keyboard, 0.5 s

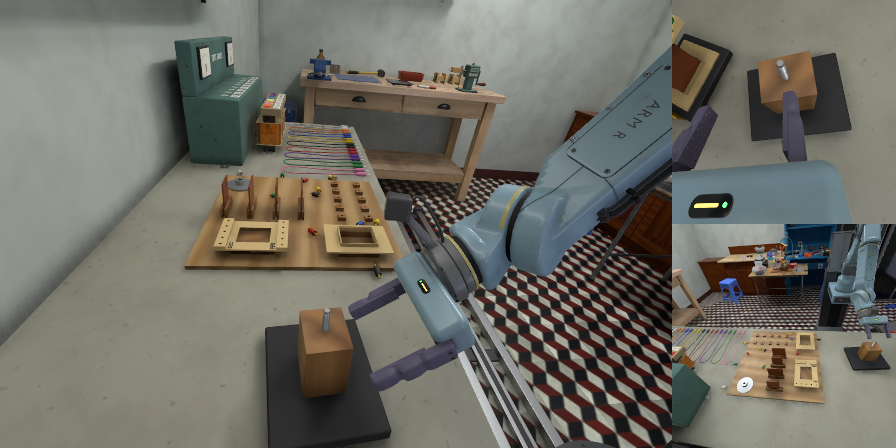R 53 260 255, -83 53 -17, -20 0 98, 72. Base. Camera 377, 5 51 86, 100 -9 0

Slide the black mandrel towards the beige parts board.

B 0 -40 0.0
